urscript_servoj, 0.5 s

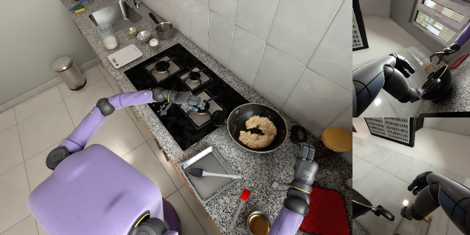R joints 124 80 -117 75 63 29 33, 666 -574 149, 94 14 -32, 31 6 95, 43, tips 16 11 105, 26 69 106, 7 69 106. L joints 104 12 -81 70 -21 17 104, 645 -129 153, 29 -77 -56, -8 57 -82, 43, tips 17 -11 105, 26 -69 107, 7 -69 107. Torso joints 198. Camera 201 -420 891, 39 39 -83, 57 -81 -12
servoj([2.1651, 1.3984, -2.0441, 1.3006, 1.1008, 0.5048, 0.5806]) # right
rq_move(123) # right
set_thumb([0.016, 0.011, 0.105]) # right
set_index([0.026, 0.069, 0.106]) # right
set_middle([0.007, 0.069, 0.106]) # right
servoj([1.8211, 0.2171, -1.4224, 1.2213, -0.3647, 0.3025, 1.8172]) # left
rq_move(122) # left
set_thumb([0.017, -0.011, 0.105]) # left
set_index([0.026, -0.069, 0.107]) # left
set_middle([0.007, -0.069, 0.107]) # left
set_torso([0.198])

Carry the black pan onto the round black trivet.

halt
